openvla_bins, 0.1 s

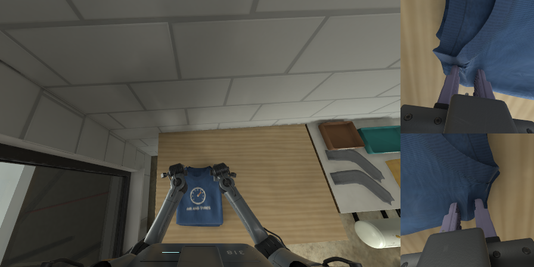R 104 269 907, 0 36 93, 0 -93 36, 26. L -122 270 906, 0 36 93, 0 93 -36, 26. Base. Head 0 69. Camera 1011, 0 -36 -93

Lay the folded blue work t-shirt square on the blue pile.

128 129 120 128 128 128 78 128 129 120 128 128 128 79 128 128 128 128 128
